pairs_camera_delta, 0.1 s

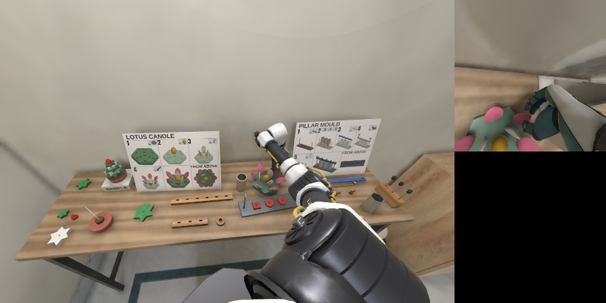R 248 78 890, -7 95 31, 54 -22 81, 18, tips 15 30 124, 24 64 125, 6 63 125, -10 41 63, -21 40 58. Base. Head -42 42. Camera 728, 0 -74 -68

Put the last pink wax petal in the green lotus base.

position x=+4 y=-23 z=-14 rotation rx=+5.3 ry=+2.3 rz=-2.6 grip=+1 thumb thumb_x=+0 thumb_y=+0 thumb_z=+0 index index_x=-1 index_y=+0 index_z=+0 middle middle_x=+0 middle_y=+0 middle_z=+0 ring ring_x=+0 ring_y=+0 ring_z=+1 little little_x=+0 little_y=-1 little_z=+1 | base forward=+0 left=+0 turn_left=+0.0 | head pan=+0.2 tilt=+0.0
